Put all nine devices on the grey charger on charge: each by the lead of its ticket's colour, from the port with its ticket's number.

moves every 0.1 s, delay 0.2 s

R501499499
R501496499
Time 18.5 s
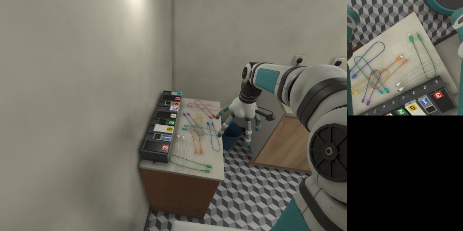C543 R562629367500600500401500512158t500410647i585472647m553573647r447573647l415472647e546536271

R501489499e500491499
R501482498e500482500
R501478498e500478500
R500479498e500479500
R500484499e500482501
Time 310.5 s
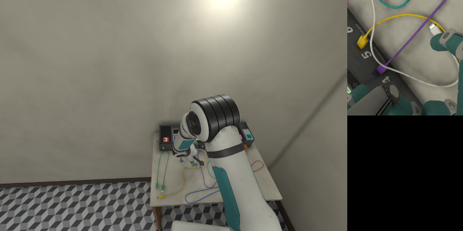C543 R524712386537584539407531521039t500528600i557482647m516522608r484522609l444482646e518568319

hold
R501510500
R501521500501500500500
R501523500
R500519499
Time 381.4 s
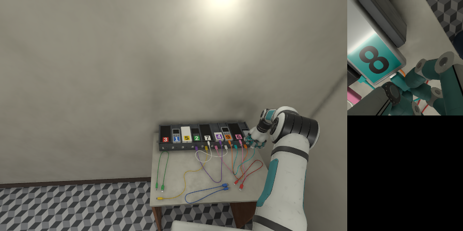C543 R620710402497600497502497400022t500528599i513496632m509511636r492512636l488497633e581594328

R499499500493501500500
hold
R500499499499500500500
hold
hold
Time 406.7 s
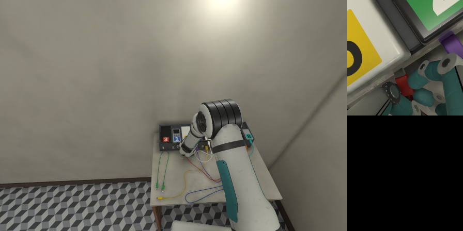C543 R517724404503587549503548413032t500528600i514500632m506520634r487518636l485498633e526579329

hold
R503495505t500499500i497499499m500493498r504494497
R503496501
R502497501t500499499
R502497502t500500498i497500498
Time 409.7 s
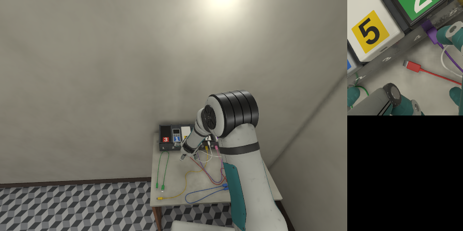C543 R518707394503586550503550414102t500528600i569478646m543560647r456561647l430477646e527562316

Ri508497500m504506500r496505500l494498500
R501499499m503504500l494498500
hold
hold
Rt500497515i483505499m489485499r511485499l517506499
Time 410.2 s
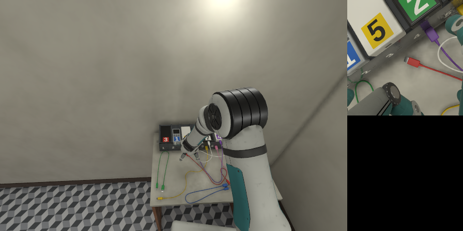C543 R518703393503587550503550413115t500528600i579474647m549568647r450568647l421474647e528560314

Rt500481540i455515481m472461481r528462481l545515481
Rt500472544i450516464m469457464r531457464l550516464
Rl535511466
Rt500485512
Rt500496503i497501493
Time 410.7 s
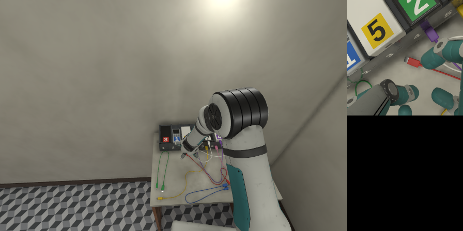C543 R518703393503587550503550413028t500505644i529490618m518525618r482525618l471490618e528560314

Rt500499501i499501495m499499496r501499495l501501495
Rm499499497
hold
Rt500505494i492503503l508503503
Rt500519482i492502503l508502503
Rt500519481i501499507l499499507
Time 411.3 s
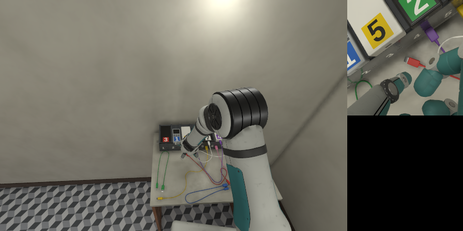C543 R518703393503587550503550413020t500500647i526492608m516522609r484522608l474492608e528560314

Rt500517478i506498508l494498508
Rt500510480i508497509l492497509
Rt500507480i506498507l494498507
Rt500505480i504499507l496499507
Ri504499506l496499506
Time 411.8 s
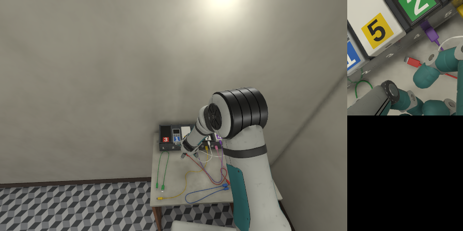C543 R518703393503587550503550413037t500525614i528491620m516522608r484522608l472491620e528560314

Rt500501492i504499506l496499506
Ri504499506l496499506
Ri504499506l496499506
Ri504499506l496498506
Ri504498505l495498505
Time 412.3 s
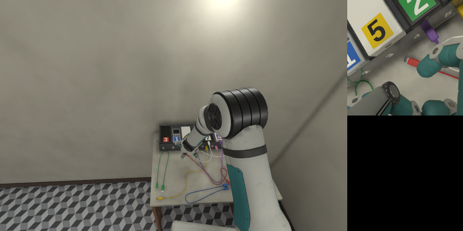C543 R518703393503587550503550413039t500528600i534489630m516522608r484522608l466489630e528560314

R501499499500499500500i505498505l495498505
R501500498499495500500i505498505l495498505
R501501497497491499500i505498505l495498505
R502507496495486498500i506498505l495498505
R502512497494483498500i506498504l494498504
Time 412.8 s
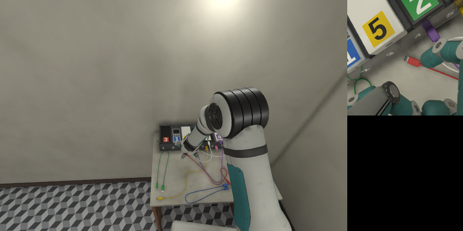C543 R518704393501587549508549413039t500528600i540487637m516522608r484522608l460487637e528560314

R502514497493482499500i506498504l494498504
R502513497492483501500i506498504l494498504
R502515497492481502500i506498503l494498503
R501516497494480501500i507498503l493498503
R501516498496483501500i506498503l494498503
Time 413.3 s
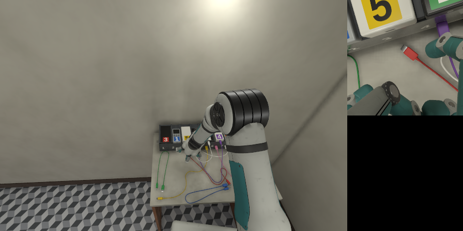C543 R518711391489593535537537414039t500528600i549484644m516522608r484522608l451484644e532563318

R501514498498487501500
R501508499
R501502499500498500500
hold
hold
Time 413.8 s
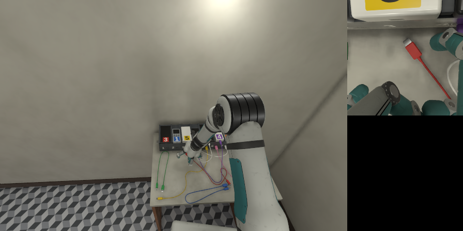C543 R517718391481595526556533424039t500528600i556481647m516522608r484522608l444481647e535570324

hold
Rt500500501
hold
hold
Rt500500499i497501500l503501500
Ri499501501l501501501
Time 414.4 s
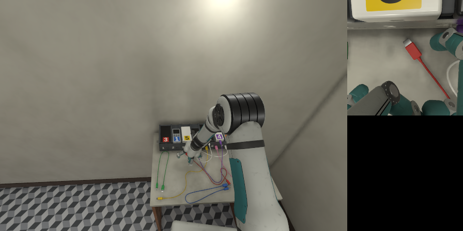C543 R517718391481595526556533424039t500528600i555482647m516522608r484522608l445482647e535570324

Ri499501501l502501501
Ri497501500l503501500
Rt500500501
Ri496501500l504501500
Ri496501500l504501500
Rt500500499
Rt500500499i496501500l503501500
Rl503501500
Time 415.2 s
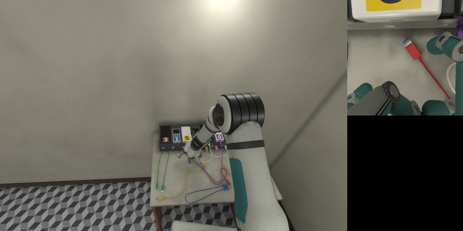C543 R517718391481595526556533424039t500528600i550484647m516522608r484522608l450484647e535570324

Ri497501500l503501500
Rt500500501i497501500l503501500
R501500500t500500502i492503499l508503499
R500508505t500500501
R500517510t500500499i492503499l508503499
R500518509500501500500i493502498l507502498
R501514505i493502498l507502498
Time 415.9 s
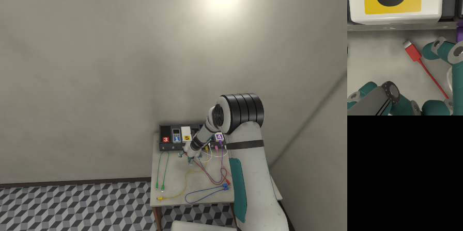C543 R517721393481595526556533424039t500528601i541487647m516522608r484522608l459486647e535574327

R501513502i493502498l507502498
R501513501i493502498l507502498
R500508501t500500502i493502498l507502498
R500503500t500500501i493502497l507502497
R501502498i493502497l507503497
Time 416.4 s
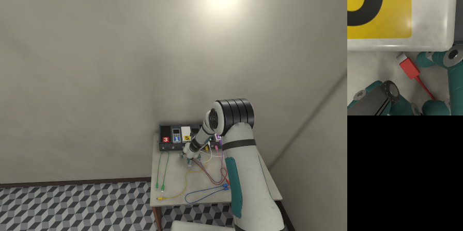C543 R517729395481595526555533423039t500528600i532490644m516522608r484522608l468489644e535580331

R501503498t500500499i493502497l507503497
R501503499i493502497l507502497
R501503499i493503497l507502497
R501503499i494503497l506502497
R501504499i494504496l506503496
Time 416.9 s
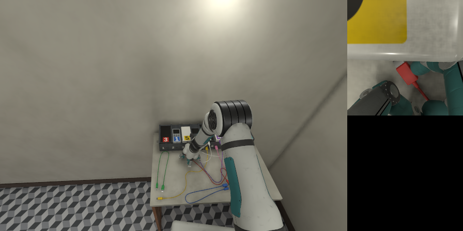C543 R517731396481594527555533423039t500528600i522492640m516522608r484522608l478492640e535582332

Ri495505496l506504496
Ri495505496l505505496
Ri495505496l505505496
Ri495504496l505505496
hold
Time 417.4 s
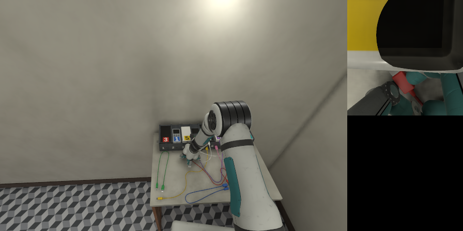C543 R517732396481594527555533423039t500528600i515497634m516522608r484522608l486496635e535582332

R500499497
R500496496
R499493494i495500498l504501498
R496489490
R493488487l505500497
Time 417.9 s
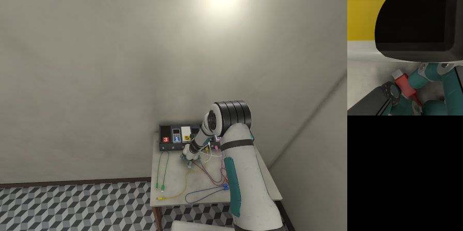C543 R517731395481595527555533423039t500528600i514500633m516522608r484522608l486500634e534581331

R492488487
R494490489
R498494494
hold
hold
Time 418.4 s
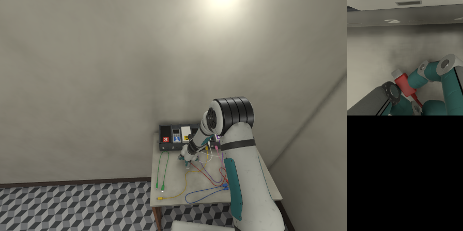C543 R513726390481594527555533423039t500528600i514500634m516522608r484522608l486499634e532575328

Rm495493503r505493503
hold
Rm503504508r497504507
Rm507509509r494509509
Rm508511510r493510509
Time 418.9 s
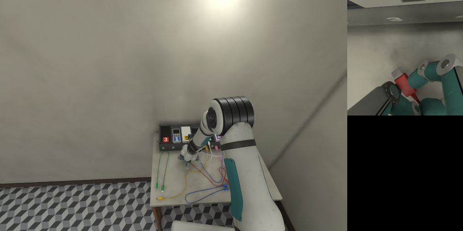C543 R513726389481595527555533423031t500528600i514500634m512517612r487517611l486499634e532575327

Rm505507508r496506508
Rm503505507r497504507
Rm503504506r497504506
Rm503504506r497504506
hold
